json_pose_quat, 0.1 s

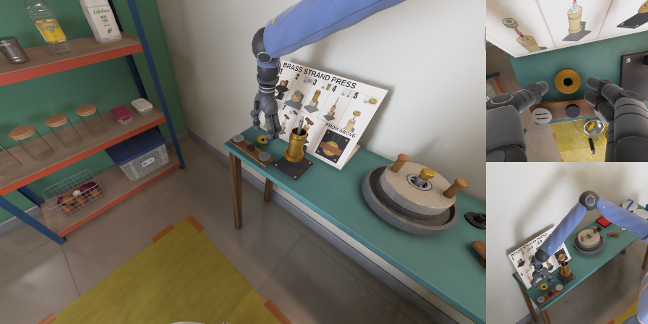R 843 99 55, 0 0 -100, -70 -71 0, 68, tips 0 -46 177, 15 44 178, -15 44 178. Camera 151 14 569, 68 17 -71, 24 -97 -1
{"arm": {"position": [0.843, 0.099, 0.055], "rotation": [0.001, -0.926, 0.378, -0.001], "gripper": 0.068, "thumb": [0.000, -0.046, 0.177], "index": [0.015, 0.044, 0.178], "middle": [-0.015, 0.044, 0.178]}}

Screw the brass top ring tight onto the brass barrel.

{"arm": {"position": [0.843, 0.098, 0.050], "middle": [-0.015, 0.045, 0.178]}}
